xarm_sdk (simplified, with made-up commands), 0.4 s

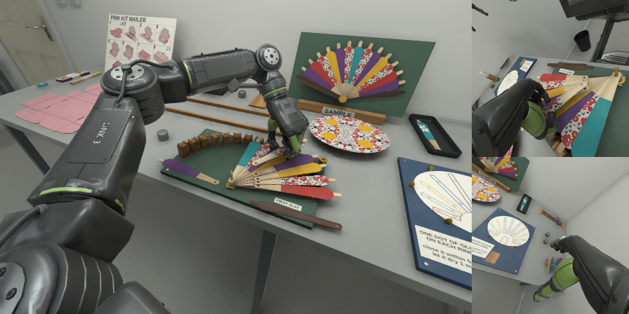R 440 -386 1162, 0 0 -100, 100 0 0, 96, tips 15 -12 123, 21 106 124, 4 106 125, -13 107 122, -28 104 102. L 504 198 913, -1 -4 -100, 36 93 -4, 11, tips 17 -28 107, 18 -63 108, 7 -44 69, -10 -41 62, -21 -40 56. Base. Head 35 40. Camera 91 49 1253, 63 44 -64, 58 -82 0
right.set_servo_cartesian([440.4, -385.9, 1162.2, -179.8, -0.1, 90.0])
right.set_gripper_position(850)
right.move_thumb(14.9, -12.0, 123.1)
right.move_index(21.1, 105.6, 124.2)
right.move_middle(3.9, 106.3, 125.3)
right.move_ring(-12.5, 106.7, 121.6)
right.move_little(-28.1, 104.4, 102.2)
left.set_servo_cartesian([503.9, 198.4, 913.2, -177.9, 0.2, 159.0])
left.set_gripper_position(96)
left.move_thumb(17.3, -27.8, 106.8)
left.move_index(17.6, -63.4, 107.9)
left.move_middle(6.5, -43.9, 69.2)
left.move_ring(-9.7, -41.1, 61.7)
left.move_little(-21.5, -40.1, 56.0)
base.move(0.0, 0.0, 0.0)
head.move(35.3, 39.7)

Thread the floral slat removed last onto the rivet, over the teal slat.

left.set_servo_cartesian([504.3, 198.7, 917.6, -177.9, 0.1, 159.0])
left.set_gripper_position(81)
left.move_thumb(17.0, -28.6, 105.4)
left.move_index(17.6, -60.8, 106.9)
left.move_middle(6.5, -43.9, 70.0)
left.move_ring(-9.7, -41.2, 61.4)
left.move_little(-21.3, -40.1, 56.0)
base.move(0.1, 0.0, 0.0)
